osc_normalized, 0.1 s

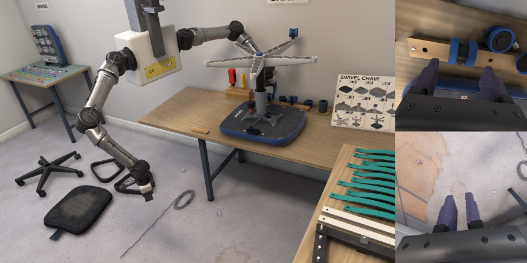R 435 -435 630, -1 0 -100, -94 33 1, 18. L 334 657 748, -1 12 -99, 97 26 2, 70. Base. Camera 1512 -859 1640, -69 50 -52, 65 75 -14

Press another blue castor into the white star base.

[0.000, 0.000, 0.000, 0.000, 0.000, 0.000, 0.62, 0.000, 0.000, 0.000, 0.000, 0.000, 0.000, -0.48, 0.000, 0.000, 0.000]
